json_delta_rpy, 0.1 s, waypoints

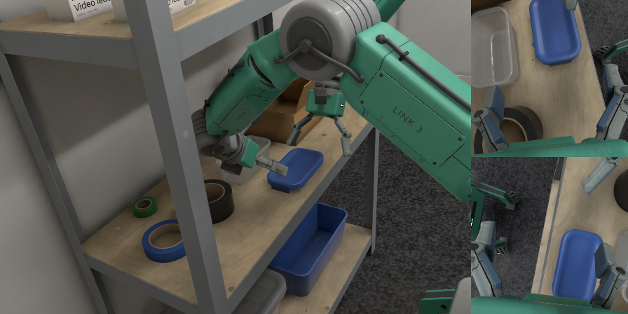R 476 -26 117, 0 50 -86, 100 1 0, 116. L 585 54 98, 0 -67 -74, -100 0 0, 116. Base. Camera 88 771 643, 53 -68 -51, -83 -55 -13

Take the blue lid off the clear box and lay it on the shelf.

{"done": true}
